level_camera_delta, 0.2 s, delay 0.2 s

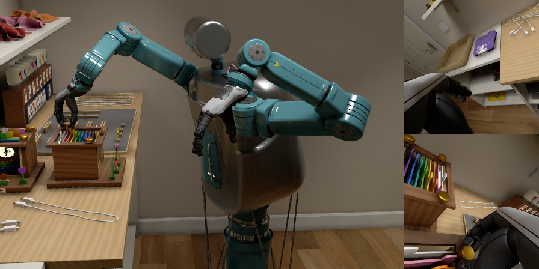R -430 486 1685, 0 100 0, -83 0 56, 21, tips 13 30 124, 24 65 125, 6 66 125. L 34 393 1198, 0 100 0, 73 0 69, 96, tips 15 12 123, 21 -106 124, 4 -106 125. Base. Camera 638, 0 30 96, 100 -1 0

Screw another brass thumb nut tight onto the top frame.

R500500502500397500499t502499500i500501500m500499500 L500499501500500500500 B500500500
